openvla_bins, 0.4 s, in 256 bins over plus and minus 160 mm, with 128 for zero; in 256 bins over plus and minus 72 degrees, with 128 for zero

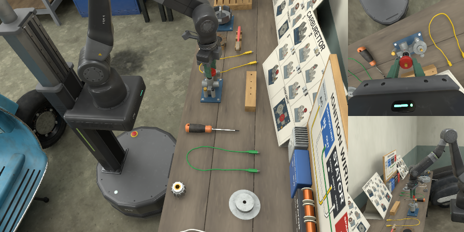R 142 -174 1087, 18 60 78, 45 -75 47, 35. Base. Camera 1732, -18 -60 -78

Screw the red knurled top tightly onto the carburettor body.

124 129 134 126 123 123 2 128 128 128
